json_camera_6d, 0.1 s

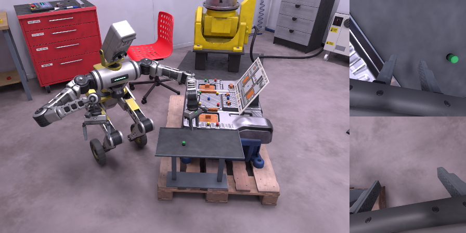R -413 112 1408, 4 99 14, -100 5 -7, 110. L 119 61 1594, 10 87 48, -71 40 -58, 43. Base. Camera 1505, -1 -82 -57
{"right": {"position": [-0.413, 0.112, 1.408], "rotation": [0.080, 0.135, -0.988, -0.996, 0.054, -0.073], "gripper": 0.110}, "left": {"position": [0.119, 0.061, 1.594], "rotation": [0.697, 0.284, -0.658, -0.709, 0.404, -0.578], "gripper": 0.043}, "base": [0.000, 0.000, 0.000]}

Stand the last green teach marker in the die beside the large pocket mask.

{"right": {"position": [-0.413, 0.112, 1.408], "rotation": [0.080, 0.135, -0.988, -0.996, 0.054, -0.073], "gripper": 0.110}, "left": {"position": [0.090, 0.082, 1.560], "rotation": [0.685, 0.291, -0.668, -0.722, 0.397, -0.567], "gripper": 0.043}, "base": [0.000, 0.000, 0.000]}
